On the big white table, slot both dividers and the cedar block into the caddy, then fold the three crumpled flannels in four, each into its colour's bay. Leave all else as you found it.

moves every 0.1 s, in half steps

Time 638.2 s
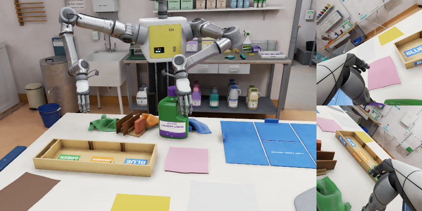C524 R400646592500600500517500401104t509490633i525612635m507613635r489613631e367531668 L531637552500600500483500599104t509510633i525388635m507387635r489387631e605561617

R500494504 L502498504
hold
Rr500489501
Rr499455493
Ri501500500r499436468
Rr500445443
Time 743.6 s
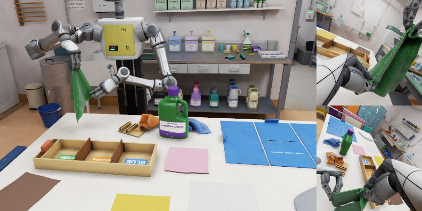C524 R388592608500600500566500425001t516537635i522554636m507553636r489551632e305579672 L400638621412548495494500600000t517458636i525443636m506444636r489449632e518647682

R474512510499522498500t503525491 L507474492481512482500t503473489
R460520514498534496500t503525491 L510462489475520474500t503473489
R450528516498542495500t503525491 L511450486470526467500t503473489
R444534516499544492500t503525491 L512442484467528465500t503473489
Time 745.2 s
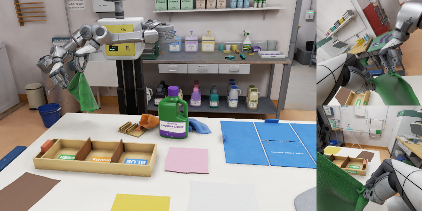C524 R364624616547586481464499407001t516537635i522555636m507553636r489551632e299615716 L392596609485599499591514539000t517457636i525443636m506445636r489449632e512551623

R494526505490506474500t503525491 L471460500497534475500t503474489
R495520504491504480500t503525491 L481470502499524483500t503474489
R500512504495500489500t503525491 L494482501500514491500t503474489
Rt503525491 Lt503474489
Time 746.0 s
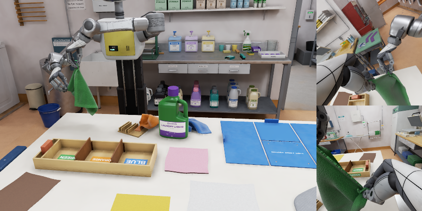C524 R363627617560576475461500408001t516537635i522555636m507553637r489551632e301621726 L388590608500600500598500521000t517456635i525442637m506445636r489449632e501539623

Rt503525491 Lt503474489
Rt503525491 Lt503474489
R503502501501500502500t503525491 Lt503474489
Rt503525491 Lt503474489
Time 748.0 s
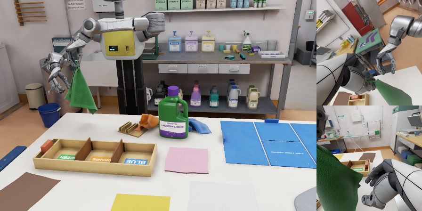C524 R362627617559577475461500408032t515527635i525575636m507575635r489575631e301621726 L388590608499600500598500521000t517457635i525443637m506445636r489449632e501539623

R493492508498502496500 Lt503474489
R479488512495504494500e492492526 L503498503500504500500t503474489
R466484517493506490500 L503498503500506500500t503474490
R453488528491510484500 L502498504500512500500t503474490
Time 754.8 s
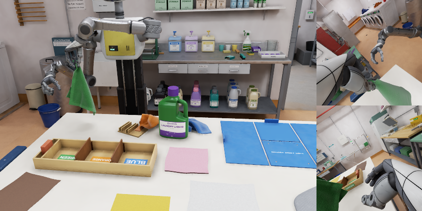C524 R339635636573543447441500419032t515527635i525575636m507575635r489575631e359656749 L388590608500600500595500469000t517457635i525443637m506445636r489449632e495546622

R505496487499490503500 Lt503474489
R507494471501480506500 Lt503474489
R508492455502470510500 Lt503474489
R509490441503460512500 Lt503474489
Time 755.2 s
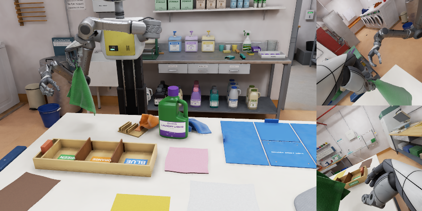C524 R340635629579546460456498410028t515529635i525573636m507573635r489573631e349655744 L388590608500600500595500469000t517457635i525443637m506445636r489449632e495546622

R510490434501456513500e407466410 Lt503474489
R511490432502454514500e415460398 Lt503474489
R515488430502452514500e422452390 Lt503474489
R515486430502452514500e431442386 Lt503474489
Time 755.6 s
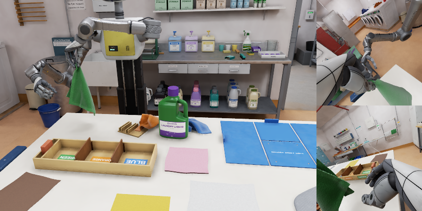C524 R343633615583554489489497401028t515529635i525573636m507573635r489573631e331647724 L388590608500600500595500469000t517457635i525443637m506445636r489449632e496546622

R515486430500454515500e445436382 Lt503474489
R515488432500454515500e458434381 Lt503474489
R518490437502458514500e473434385 Lt503474489
R526492451501464513500 Lt503474489
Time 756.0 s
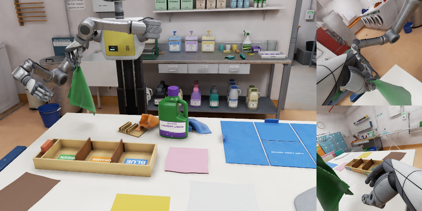C524 R345632602577562516521499402028t515529635i525573636m507573635r489573631e322634701 L388590608500600500595500469000t517457635i525443637m506445636r489449632e496546622

R537494470500474509500 Lt503474489
R545500493501486506500 Lt503474489
R550504508 Lt503474489
R546506514 Lt503474489
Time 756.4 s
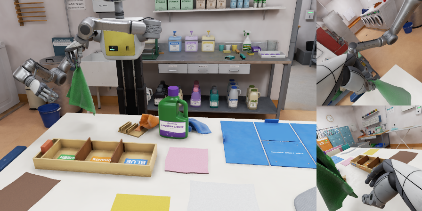C524 R354633601573564524531500405028t515529635i525573636m507573635r489573631e323630694 L388590608500600500595500469000t517457635i525443637m506445636r489449632e496546622

R534504513498500501500 Lt503474489
R521502508 Lt503474489
Lt503474489
Lt503474489
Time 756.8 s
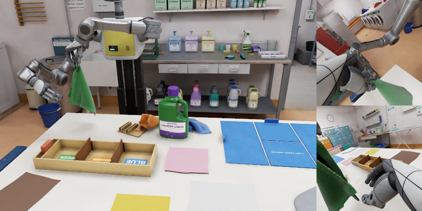C524 R357634602573565523531500405028t515529635i525573636m507573635r489573631e325633695 L388590608500600500595500469000t517457635i525443637m506445636r489449632e496546622

Lt503474489
Lt503474489
Lt503474489
Lt503474489
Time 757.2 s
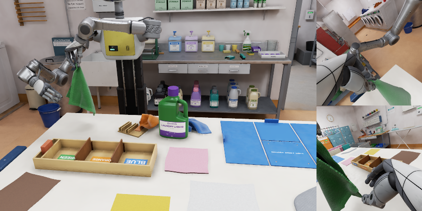C524 R357634602573565523531500405028t515529635i525573636m507573635r489573631e325633695 L388590608500600500595500469000t517457635i525443637m506445636r489449632e496546622

Lt503474489
Lt503474489
Lt503474489
Lt503474489
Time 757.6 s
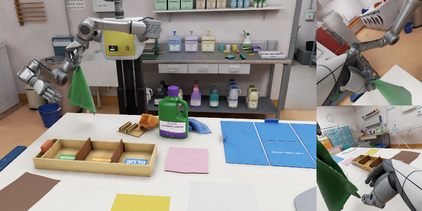C524 R357634602573564523531500405028t515529635i525573636m507573635r489573631e325633695 L388590608500600500595500469000t517457635i525443637m506445636r489449632e496546622

Lt503474489
Lt503474489
Lt503474489
Lt503474489
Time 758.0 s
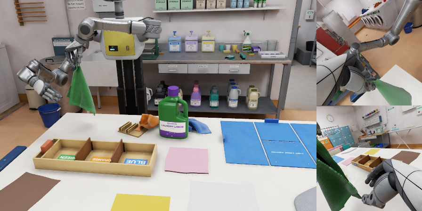C524 R357634602573565523531500405028t515529635i525573636m507573635r489573631e325633695 L388590608500600500595500469000t517457635i525443637m506445636r489449632e496546622

Lt503474489
Lt503474489
Lt503474489
Lt503474489
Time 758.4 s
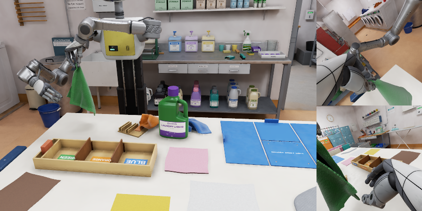C524 R357634602573564523531500405028t515529635i525573636m507573635r489573631e325633695 L388590608500600500595500469000t517457635i525443637m506445636r489449632e496546622

Lt503474489
Lt503474489
Lt503474489
Lt503474489
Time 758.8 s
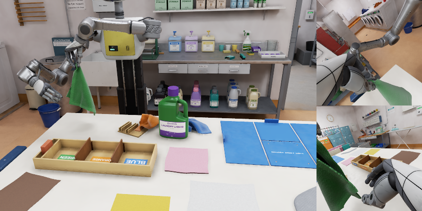C524 R357634602573565523531500405028t515529635i525573636m507573635r489573631e325633695 L388590608500600500595500469000t517457635i525443637m506445636r489449632e496546622

Lt503474489
Lt503474489
Lt503474489
Lt503474489
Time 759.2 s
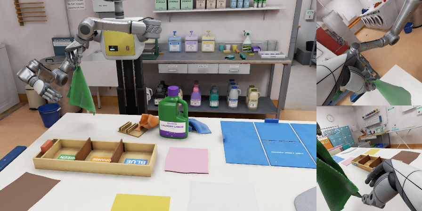C524 R357634602573565523531500405028t515529635i525573636m507573635r489573631e325633695 L388590608500600500595500469000t517457635i525443637m506445636r489449632e496546622

R506498504 Lt503474489
R510500508 Lt503474489
R519502513 Lt503474489
R527504516 Lt503474489
